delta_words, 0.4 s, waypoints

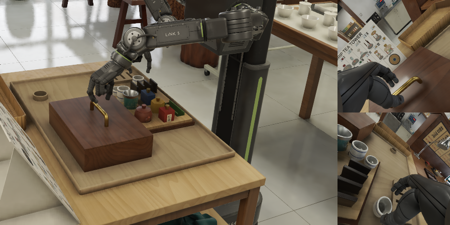R -47 741 1757, 0 100 -1, -99 0 -17, 52, tips 12 7 105, 20 72 105, 5 71 105, -8 33 55, -17 33 50. L -143 668 1355, 0 100 1, 87 -1 50, 27, tips 12 -20 105, 20 -59 106, 5 -59 106, -8 -34 56, -18 -33 50. Base. Camera 1614, 4 46 89, 100 -9 0

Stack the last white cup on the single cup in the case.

R down 1 tipaway 0 close 1t500500500i500500500m500500500r500500500l500500500 L left 4 down 6 near 10 tipaway 0t500500500i500500500r500500499l500500500 B500500500
